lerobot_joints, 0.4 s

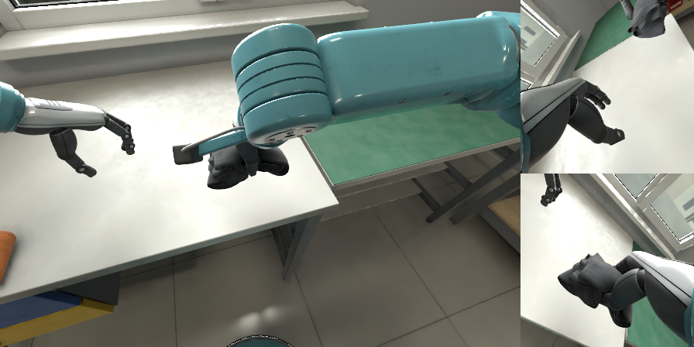R joints 116 15 -87 120 64 -93 93, 469 20 904, 0 0 -100, 98 20 0, 8, tips 14 30 125, 22 53 125, 4 53 126. L joints 95 80 -68 125 90 -63 7, 488 284 892, 0 0 -100, -78 62 0, 57, tips 15 -11 125, 21 -83 125, 4 -83 125. Torso joints 149. Base. Head 0 52. Camera 217 0 1192, 62 0 -79, 0 -100 0
{"right_j1.pos": 115.5, "right_j2.pos": 15.1, "right_j3.pos": -86.9, "right_j4.pos": 120.2, "right_j5.pos": 63.5, "right_j6.pos": -92.8, "right_j7.pos": 93.1, "right_grip.pos": 8, "right_thumb_x.pos": 13.9, "right_thumb_y.pos": 29.8, "right_thumb_z.pos": 124.6, "right_index_x.pos": 21.5, "right_index_y.pos": 52.9, "right_index_z.pos": 125.2, "right_middle_x.pos": 4.0, "right_middle_y.pos": 53.0, "right_middle_z.pos": 125.9, "left_j1.pos": 94.5, "left_j2.pos": 80.1, "left_j3.pos": -68.0, "left_j4.pos": 124.7, "left_j5.pos": 90.1, "left_j6.pos": -62.9, "left_j7.pos": 6.7, "left_grip.pos": 60, "left_thumb_x.pos": 15.1, "left_thumb_y.pos": -10.8, "left_thumb_z.pos": 124.5, "left_index_x.pos": 21.3, "left_index_y.pos": -83.1, "left_index_z.pos": 125.3, "left_middle_x.pos": 3.8, "left_middle_y.pos": -83.1, "left_middle_z.pos": 125.1, "t1.pos": 149.1, "forward.pos": 0.0, "left.pos": 0.0, "turn_left.pos": 0.0, "pan.pos": 0.1, "tilt.pos": 52.0}

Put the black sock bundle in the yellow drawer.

{"right_j1.pos": 117.3, "right_j2.pos": 15.0, "right_j3.pos": -84.4, "right_j4.pos": 119.2, "right_j5.pos": 66.5, "right_j6.pos": -94.1, "right_j7.pos": 91.7, "right_grip.pos": 0, "right_thumb_x.pos": 16.9, "right_thumb_y.pos": 51.3, "right_thumb_z.pos": 117.6, "right_index_x.pos": 20.1, "right_index_y.pos": 40.8, "right_index_z.pos": 119.9, "right_middle_x.pos": 4.4, "right_middle_y.pos": 46.3, "right_middle_z.pos": 122.7, "left_j1.pos": 94.5, "left_j2.pos": 80.1, "left_j3.pos": -68.0, "left_j4.pos": 124.7, "left_j5.pos": 90.1, "left_j6.pos": -62.9, "left_j7.pos": 6.7, "left_grip.pos": 60, "left_thumb_x.pos": 15.1, "left_thumb_y.pos": -10.6, "left_thumb_z.pos": 124.5, "left_index_x.pos": 21.3, "left_index_y.pos": -83.5, "left_index_z.pos": 125.3, "left_middle_x.pos": 3.9, "left_middle_y.pos": -83.3, "left_middle_z.pos": 125.1, "t1.pos": 149.0, "forward.pos": 0.0, "left.pos": 0.0, "turn_left.pos": 0.0, "pan.pos": 0.1, "tilt.pos": 52.0}
